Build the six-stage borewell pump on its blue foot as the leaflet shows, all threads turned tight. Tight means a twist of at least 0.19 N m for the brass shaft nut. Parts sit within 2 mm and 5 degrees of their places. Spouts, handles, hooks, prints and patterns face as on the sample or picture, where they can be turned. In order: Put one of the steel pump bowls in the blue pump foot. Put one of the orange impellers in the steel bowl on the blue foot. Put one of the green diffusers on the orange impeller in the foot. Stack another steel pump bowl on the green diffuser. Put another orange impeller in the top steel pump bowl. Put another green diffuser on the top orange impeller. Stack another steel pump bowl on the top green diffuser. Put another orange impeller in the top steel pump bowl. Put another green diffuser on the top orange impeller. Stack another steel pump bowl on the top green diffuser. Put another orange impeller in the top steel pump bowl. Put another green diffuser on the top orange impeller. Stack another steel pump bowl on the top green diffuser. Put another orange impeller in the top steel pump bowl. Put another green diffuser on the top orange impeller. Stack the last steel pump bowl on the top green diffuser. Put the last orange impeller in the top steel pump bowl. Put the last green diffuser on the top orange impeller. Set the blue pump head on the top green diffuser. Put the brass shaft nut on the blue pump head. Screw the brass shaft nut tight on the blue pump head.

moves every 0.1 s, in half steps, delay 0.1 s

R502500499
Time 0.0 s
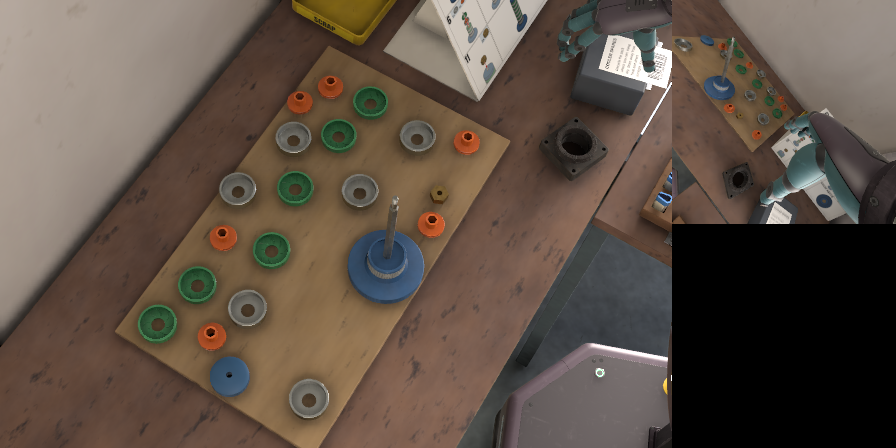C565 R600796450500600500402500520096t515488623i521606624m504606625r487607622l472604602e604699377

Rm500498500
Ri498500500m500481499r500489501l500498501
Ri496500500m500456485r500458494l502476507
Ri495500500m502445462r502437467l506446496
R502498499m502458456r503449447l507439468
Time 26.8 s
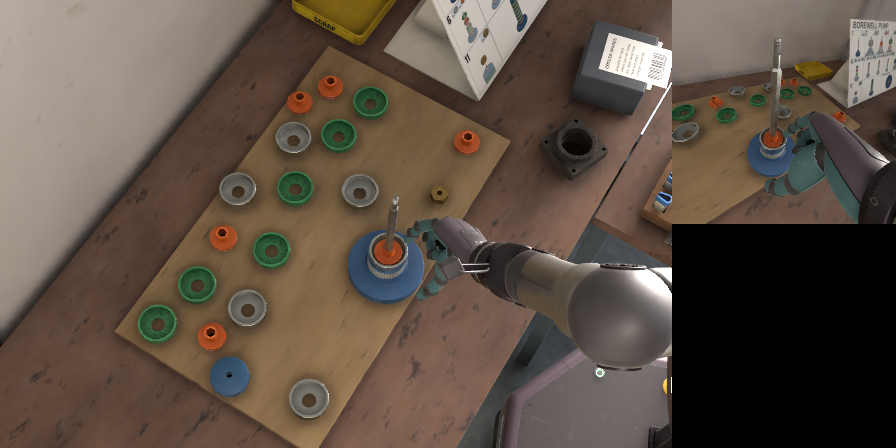C565 R536846390451587492483500599051t515502625i515591625m507543574r490540565l478539558e574725327

R398510447499508498500l501500501
R383510482499506498500
R375512510500504500500
R378512537
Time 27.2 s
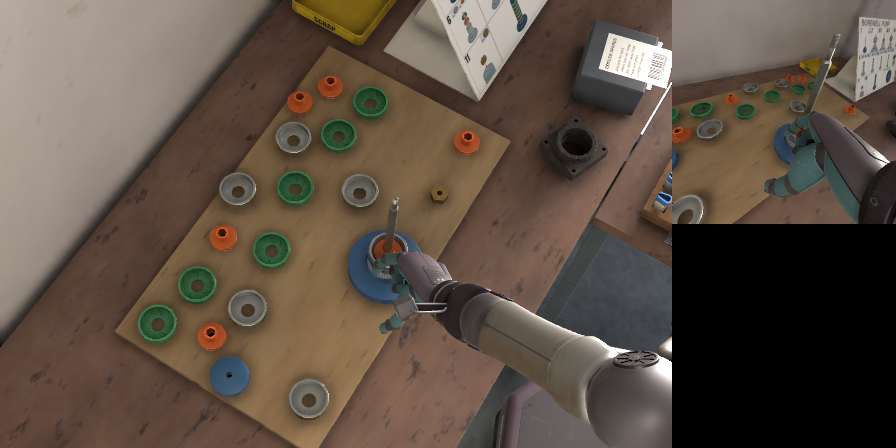C565 R521847380452588494488500599051t515502625i515591625m507543574r490540566l479539559e577733310

R383512555
R393512573
R401512587
R410518595499498503500
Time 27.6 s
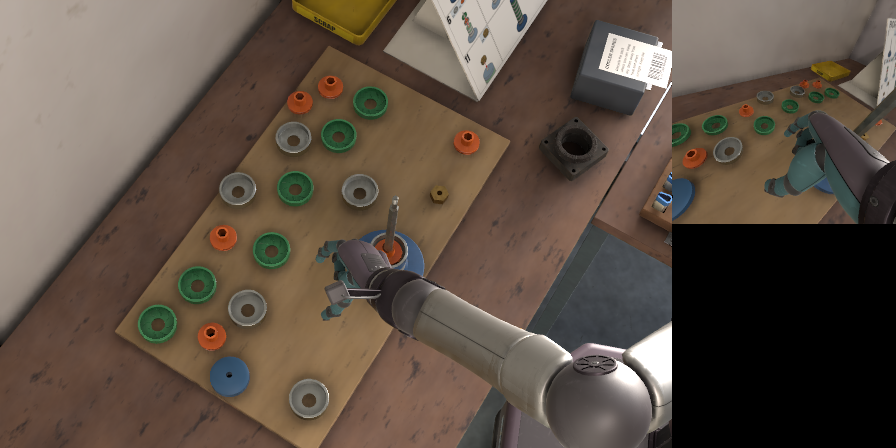C565 R500850388452588495489500599051t515502625i515591625m507543574r490540566l479539559e569743314

R420524596
R436534585499496503500
R453542567
R474542541499498503500
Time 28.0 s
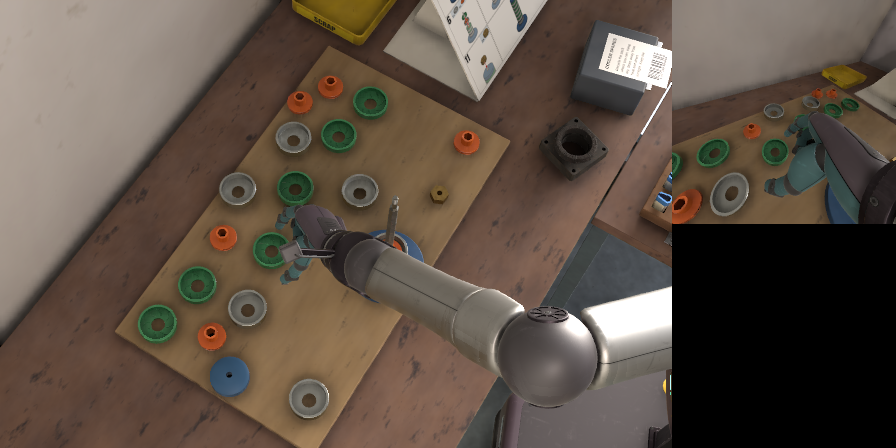C565 R485854403451587494488500599051t515502625i515591625m507543574r490540566l479539559e560751330

R488534522
R497520509
hold
R501502502
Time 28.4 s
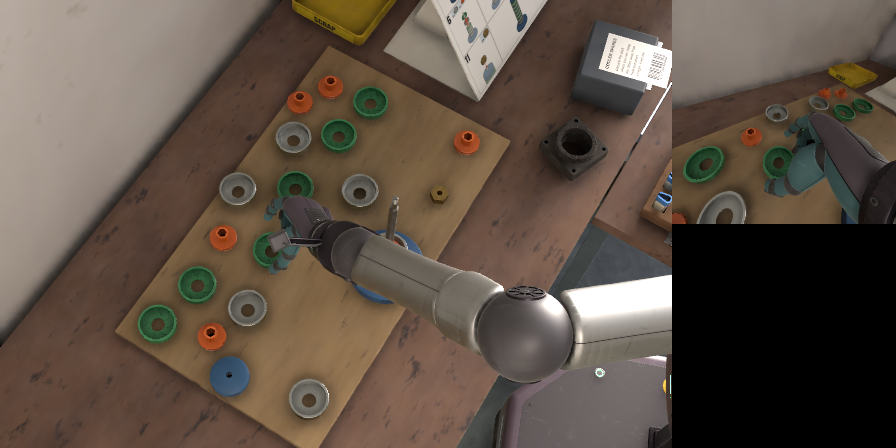C565 R482860408451587494487500599051t515502625i515591625m507543574r490540566l479539559e556757336

hold
hold
hold
R503514501t500504500i500495500
R503530501
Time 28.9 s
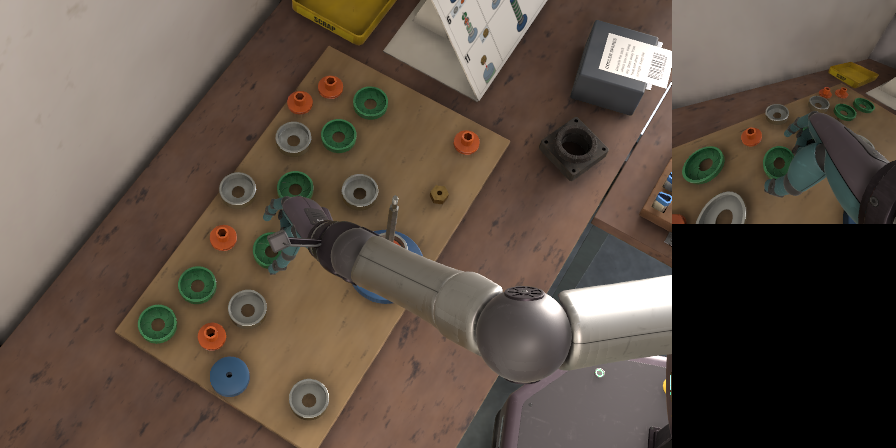C565 R482861408450587494487500599051t515502625i515591625m507543574r490540566l479539559e556757336

R502540499t500504500i500495500
R503536501t500504500i500495500
R503526501t500504500i500495500
R503514501i500495500
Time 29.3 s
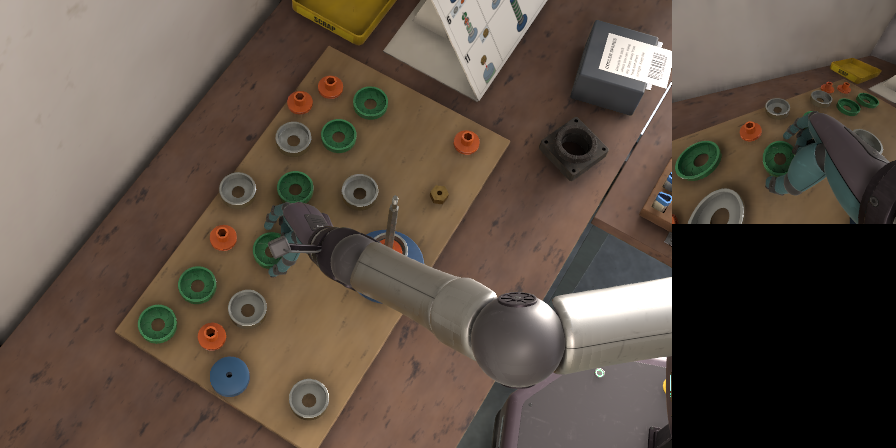C565 R482866408451587494488500599043t515506625i515585625m507543574r490540566l479539559e555762336

Rt500503500i500495500
Rt500503500i500495500
Rt500499500i500499500
Rt500503500i500496500r500500499
Rt501508499i501492499m500500497r500500497l500500498
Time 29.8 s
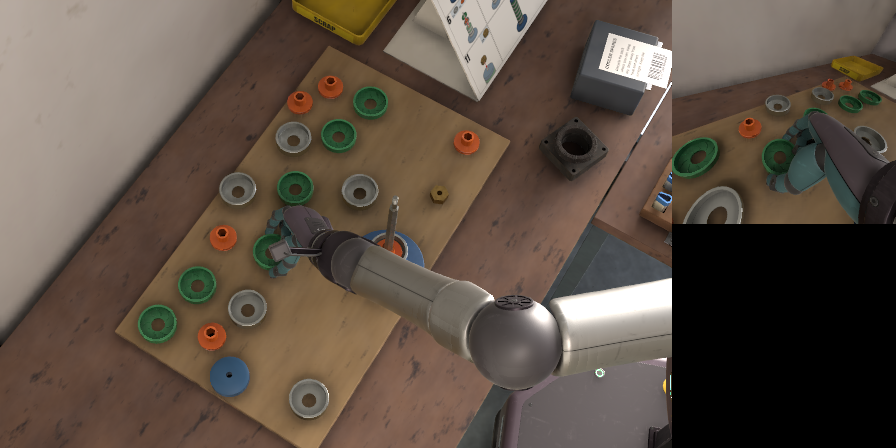C565 R482868408450587494487500599038t515509625i515580625m507543574r490540566l479539559e555764336

Rt501512499i501489499
Rm500500497r500500497l500500497
Rt500513499i501488498m500500497r500500497
Ri501487498m500500497r500500497l501500498
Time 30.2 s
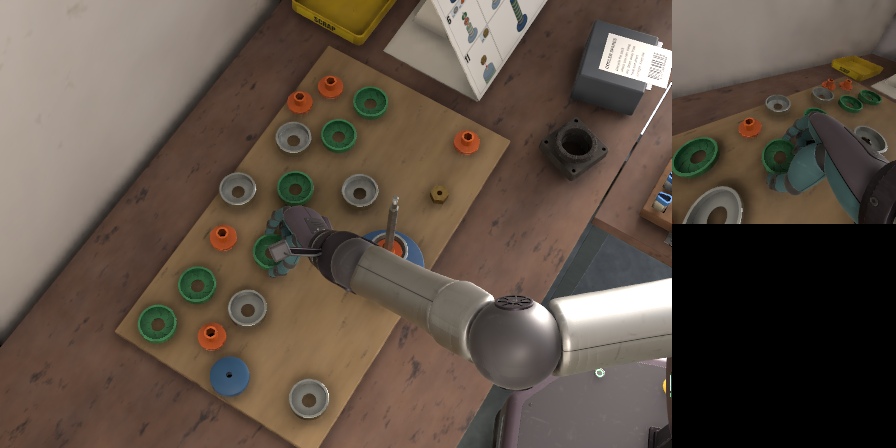C565 R482868408451587494487500599036t515510624i515579625m507543571r490540563l479540557e555764336

Rm500500497r500500497l501501498
R501492502m500500497r500500497l501501498
R501478502
R503452501m500500497r500501497l500500498
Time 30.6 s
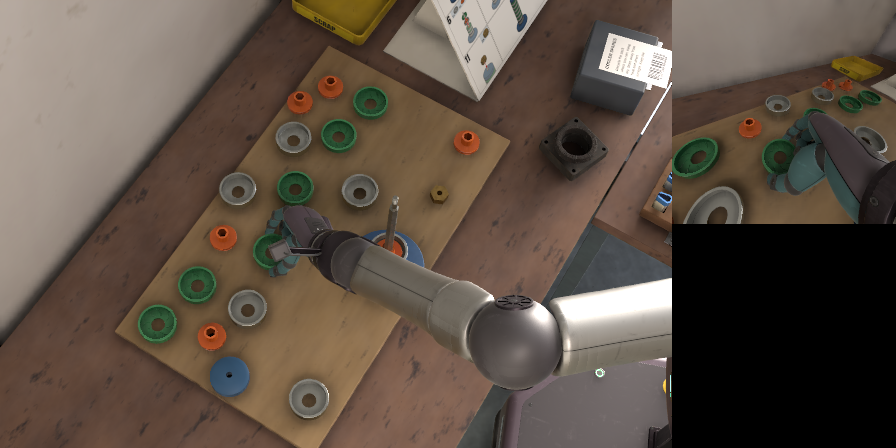C565 R482868408450587494487500599036t515510624i515578625m507543567r490540559l479540554e555764336

R507422500
R512396497
R521380496501502497500t501513499m500501498r499501499l500501499
R529372493
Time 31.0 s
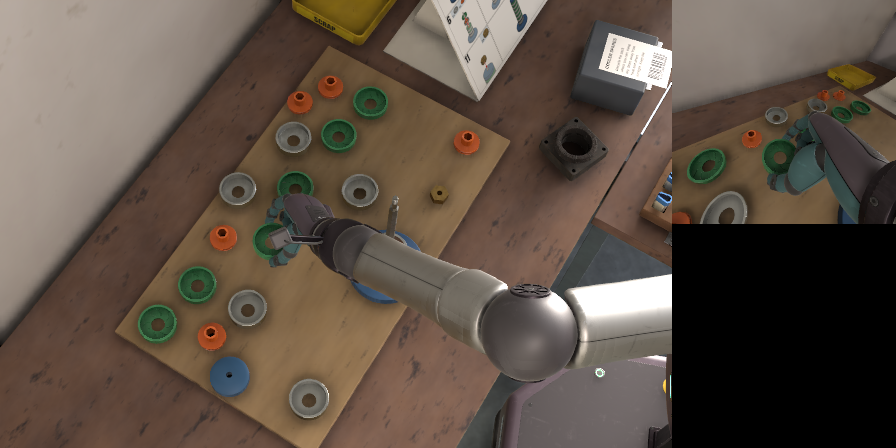C565 R483855408450587494488500599036t515510624i515578625m507543564r491541557l479540552e557754336

R535370491499502496500
R542370491499500496500m500501500r500502499l500501499
R549374491
R557378491501500497500
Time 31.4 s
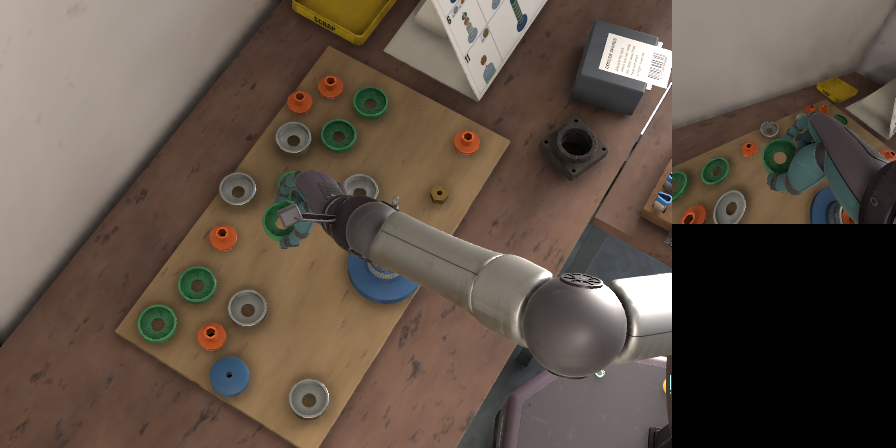C565 R488833406452588494488500599037t515510624i515578625m507545563r490542556l478542551e565736332

R567384492
R577390493500500500500
R588398495
R599412494499500503500
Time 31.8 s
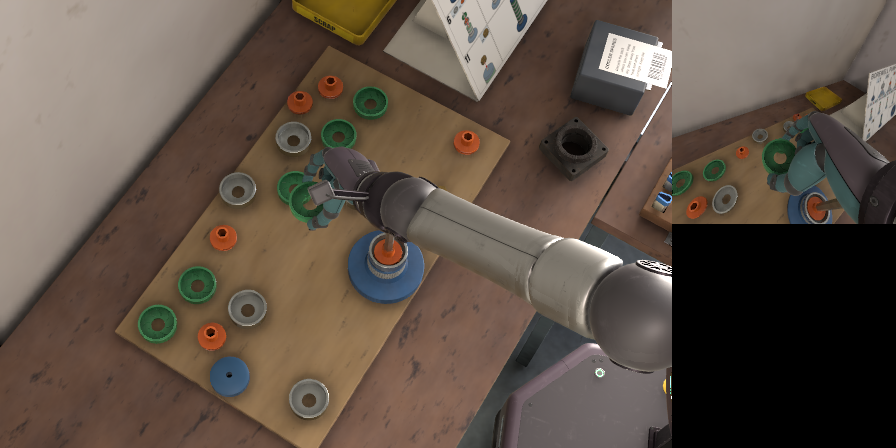C565 R499813405453588495488500599037t515510624i515578625m507545563r490543556l478542551e577720328

R609428495498498504500
R611452494
R602476495499498503500
R582496494
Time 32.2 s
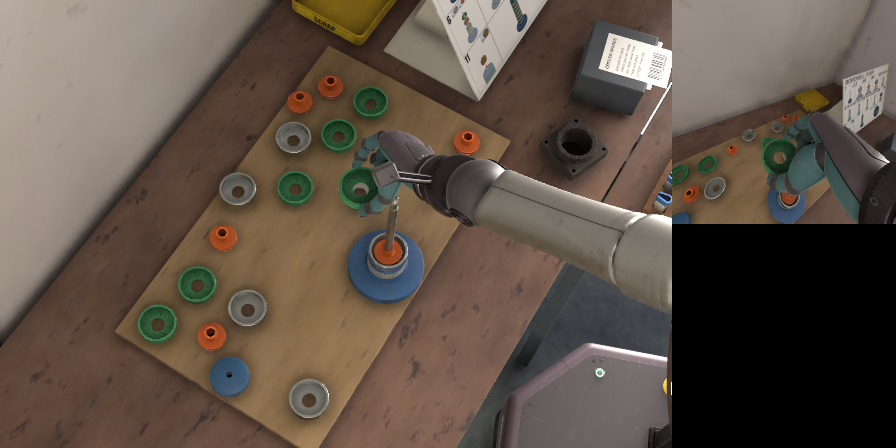C565 R517802403451587494488500599037t515510624i515578625m507545563r490543556l478542551e594705329

R560506496
R537508497
hold
hold
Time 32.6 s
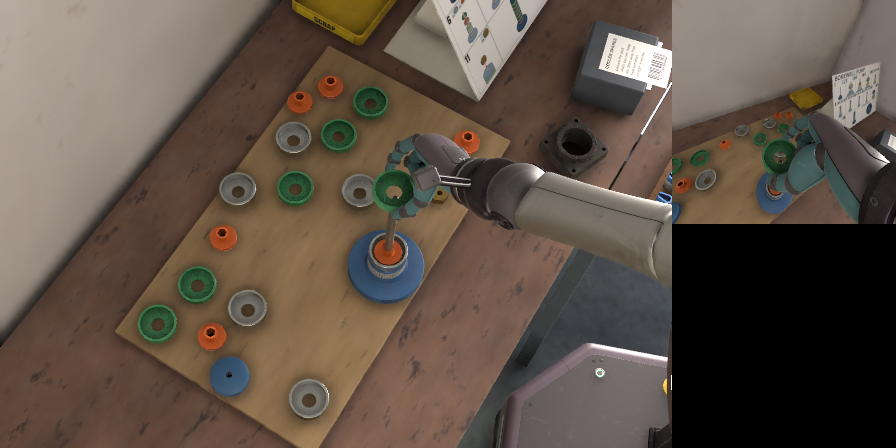C565 R526803403451587494487500599037t515510624i515578625m507545563r490543556l478542551e601700330

hold
hold
R504520502
R504542502
R504576502
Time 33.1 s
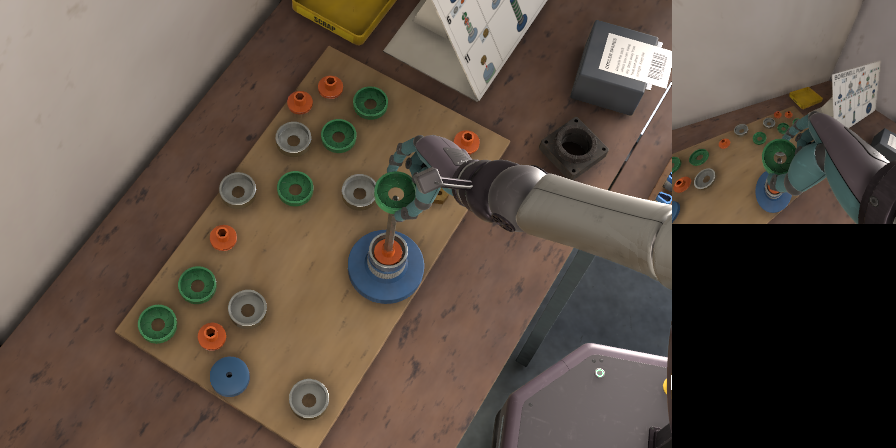C565 R527805402451587494487500599037t515510624i515578625m507545563r490543556l478542551e601700330

R501598502e424538531
R504614502e411552532
R503620501t502513500
R506622501
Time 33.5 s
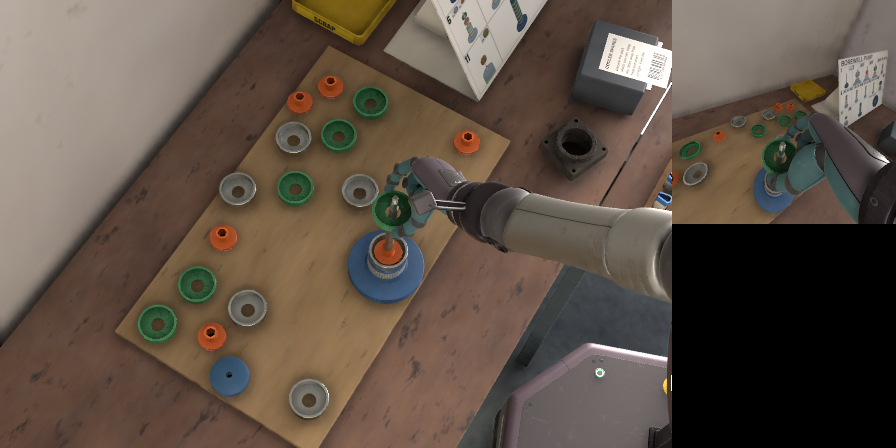C565 R527821403451587494487500599037t515510624i515578625m507545563r490543556l478542551e590706335

R504620499
R506610501
R504596502
R504570502
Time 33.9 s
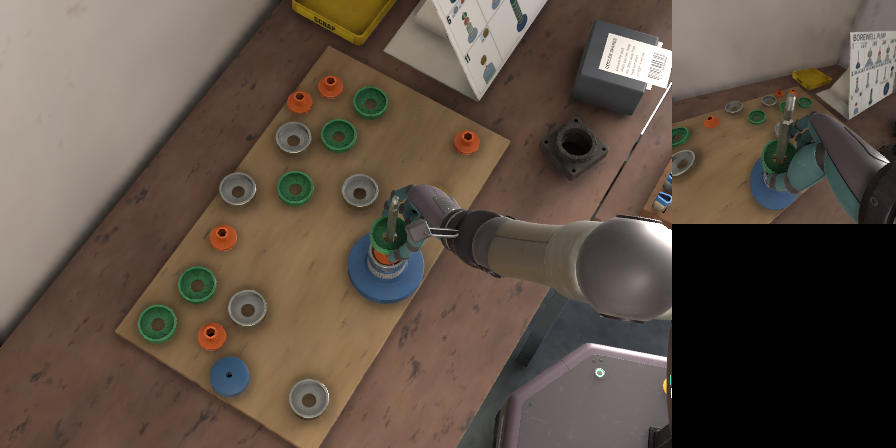C565 R527841403451587494487500599037t516510625i515578625m507545563r490543556l478542551e575719339

R503546501
R503528501
R503522501
R503516501
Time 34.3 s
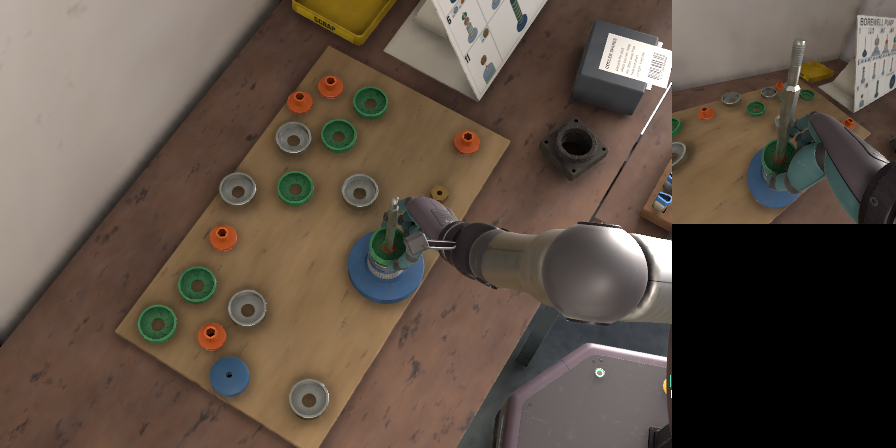C565 R527849403451587494487500599037t516510625i515578625m507545563r490543556l478542551e568727341

R501512502
R501506502
hold
hold
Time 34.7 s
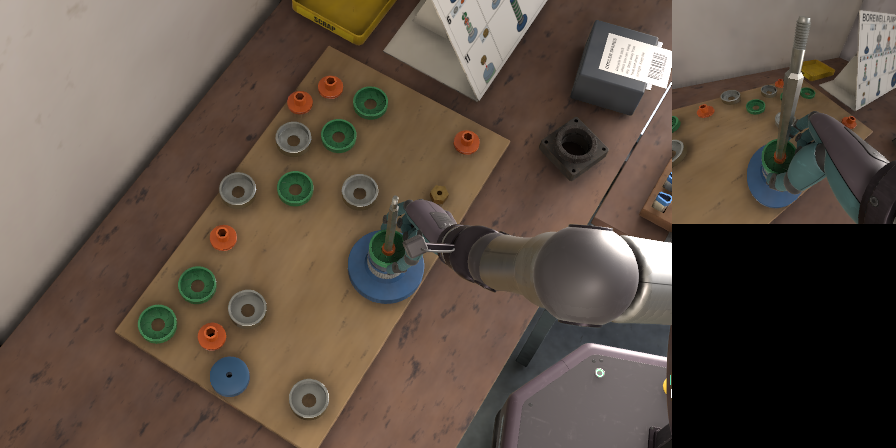C565 R527851403451587494487500599037t516510625i515578625m507545563r490543556l478542551e567729342

hold
R503502501t500507500i500494500
Rt499500500i500499500
Rt500498500i500502500
R506498501t500496500i500504500
R517492501t500490500i500512500m500499503r500499502l500499501
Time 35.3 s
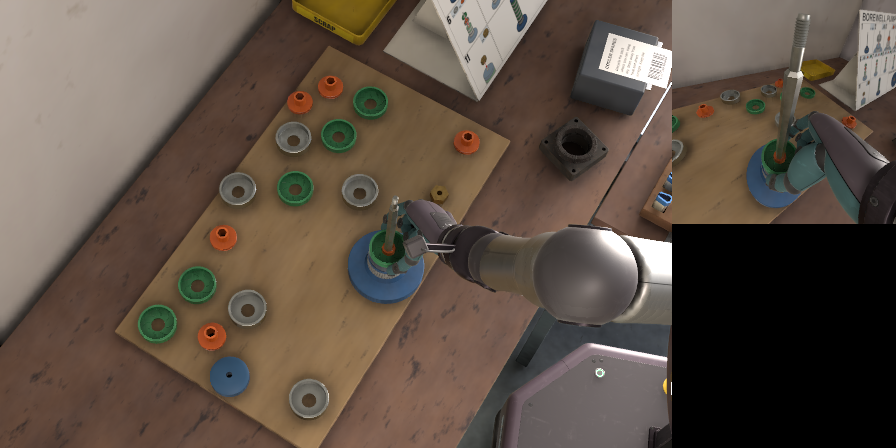C565 R527852403451587494487500599040t516508625i515580625m507545563r490543556l478542551e566729342

R533484500499502503500m500499507r500497503l501498505
R551470486t499497500m500498507r500499505l500499503
R559458466498504501500i500502500m500499507r500499503l501498505e536460464
R543454434500506500500r500500502l500499504e550460419
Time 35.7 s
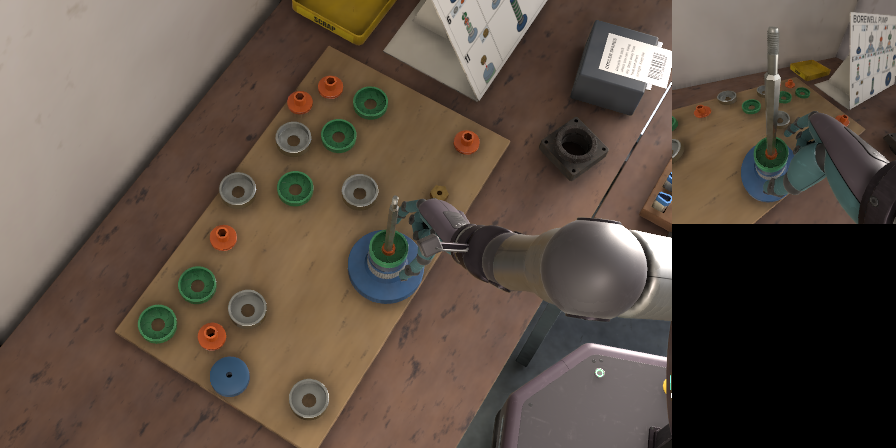C565 R532848402450586494488500599052t515500625i515591625m507543570r490541560l478541555e568726342

R516458408500506500500m500500503r500501504e559474379
R473474398500506500500r500500504e555502361
R436490403r500500503l501500501
R400506425l501500501
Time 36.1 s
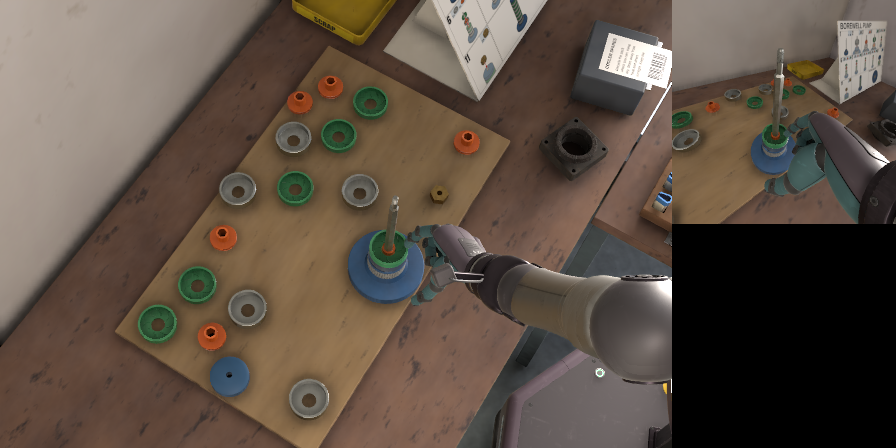C565 R534842387450587496492500600051t515502625i515592625m507543574r490541564l478539558e577721326

R378516449r500499501
R365522474500498500500
R360522494r500499501
R359524507500496500500
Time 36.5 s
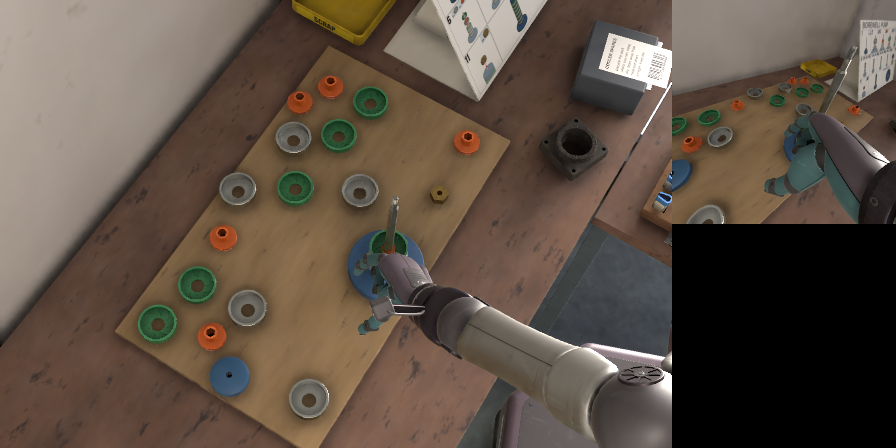C565 R513845379450587496492500600051t515502625i515592625m507543574r490540565l479539559e578734308

R358526514
R362530519500494500500
R368534522
R387544522501496502500
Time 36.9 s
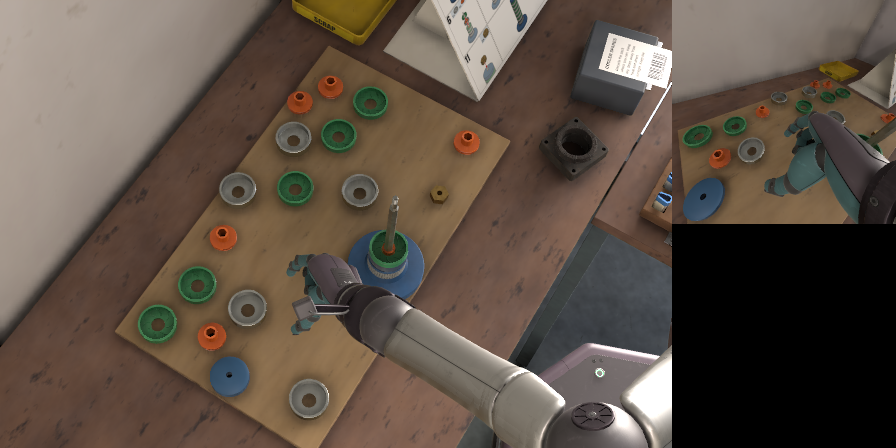C565 R489850381451587495489500599051t515502625i515592625m507543574r490540566l479539559e571753304

R411552518
R446552512
R474542508498498501500
R492524505
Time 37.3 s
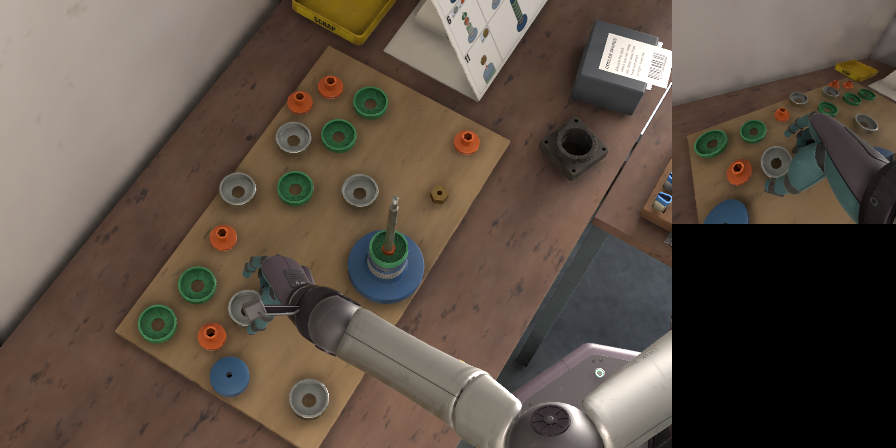C565 R474858383451587494488500599051t515502625i515592625m507543574r490540566l479539559e565771309

hold
R501502502
hold
hold
R501512502t500502500i500496500
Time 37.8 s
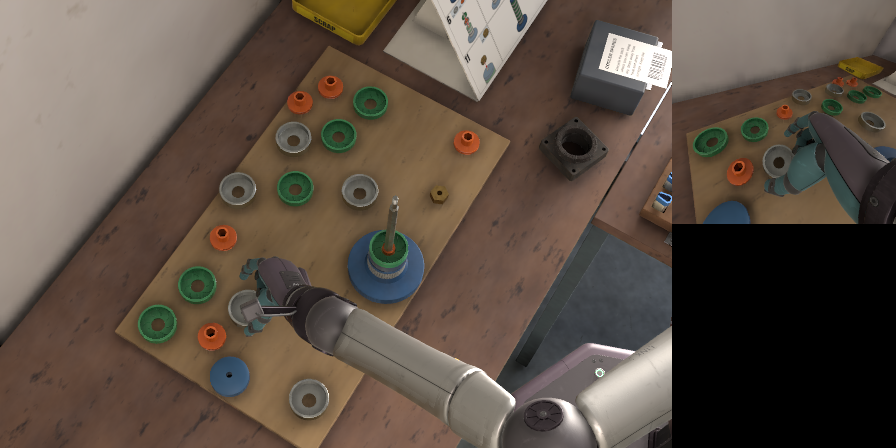C565 R473861383450587493487500599051t515502625i515592625m507543574r490540566l479539559e564773311

R501528502
R501536502i500496500
R503534501t500502500i500496500
R503522501i500496500
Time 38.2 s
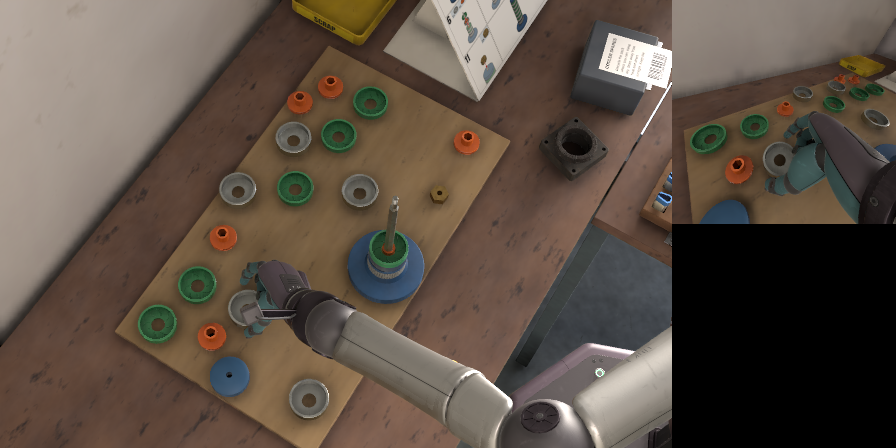C565 R473865383451587493487500599047t515503625i515588625m507543574r490540566l479539559e564776311

R503512501i500496500
Rt500502500i500495500
Ri500495500
Ri500495500
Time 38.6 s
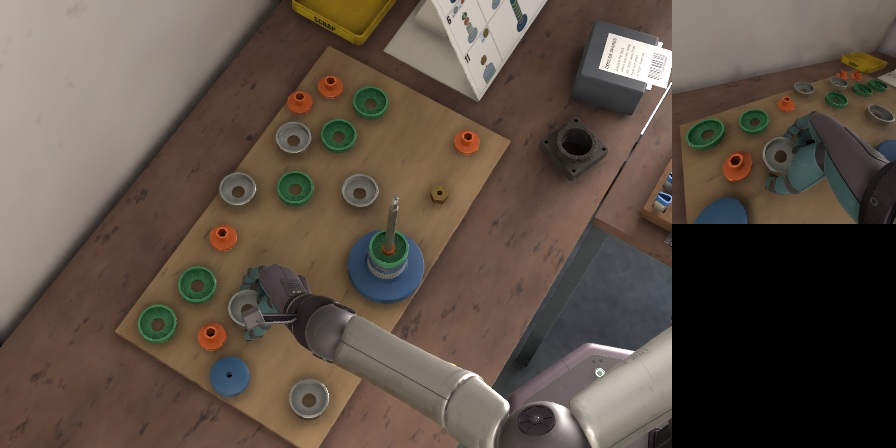C565 R473868383450587493487500599043t515505625i515583625m507543574r490540566l479539559e564779311

Rt500502500i500495500
Ri500495500
Rt500502500i500495500
Rt500499500i500498500
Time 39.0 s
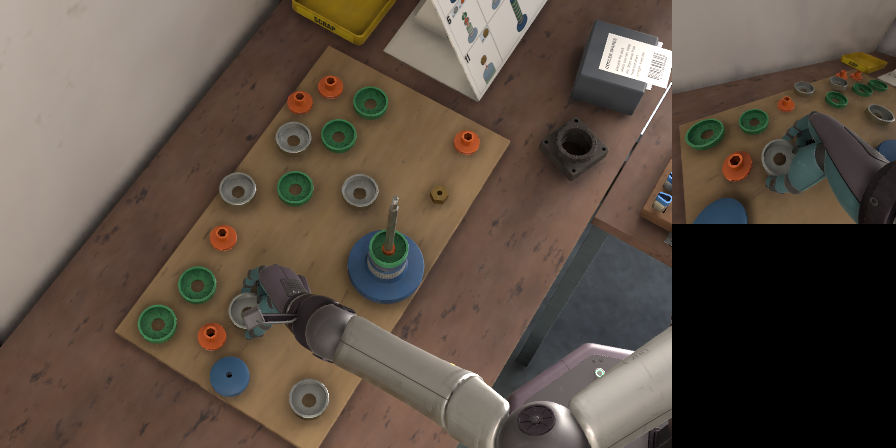C565 R473868383450587493487500599038t515507625i515577626m507543574r490540566l479539559e564779311

Rt501504500i501495499r500500499
Rt501509500i501491499m500500497r500500497l500500497
Rt501512499i501490498
Rm500500497r500500497
Rt500513499i501488498m500500497r500500497l501501498
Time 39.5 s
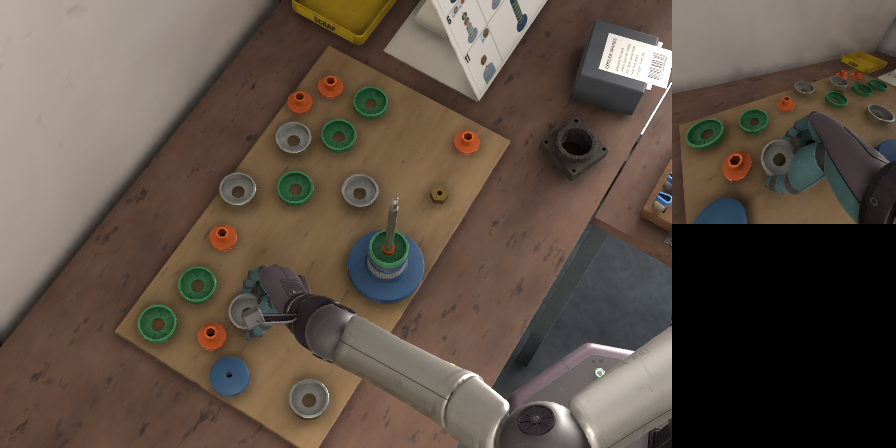C565 R473868383450587493487500599037t515507625i515575625m507543571r490540563l479539557e564779311

R502498503m500500497r500500497l501501498
Rm500500497r500500497l501501498
Rm500500497r500500497l500500498
hold
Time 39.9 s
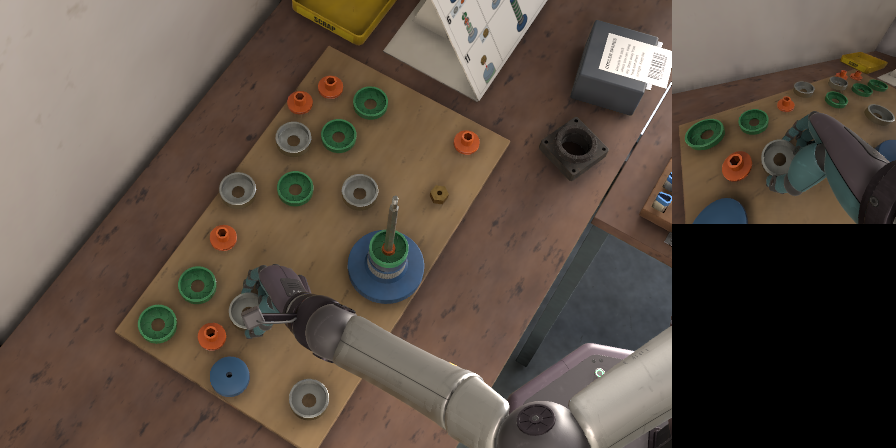C565 R473868383450587493487500599036t515508624i515575625m507543568r491540560l479540554e564779311

Rm500500497r500501498l500500498
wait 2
R504482502m500501498r499501499l500501499
R505464504
R509430506
